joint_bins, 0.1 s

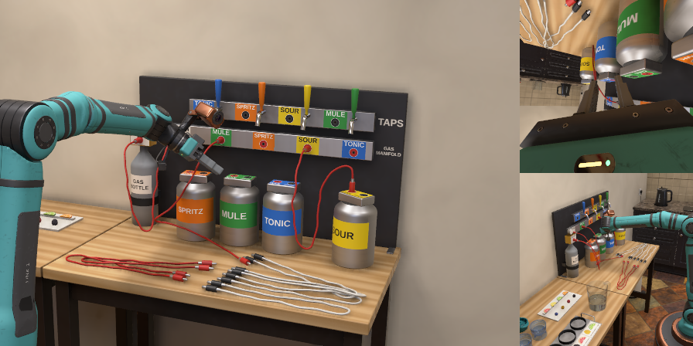R joints 19 5 96 -55 64 67, 689 -391 1023, 6 -80 -60, 93 26 -26, 30. Camera -1212 -557 1493, 97 2 -24, 3 -100 3

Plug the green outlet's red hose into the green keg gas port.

130 130 127 132 134 137 70
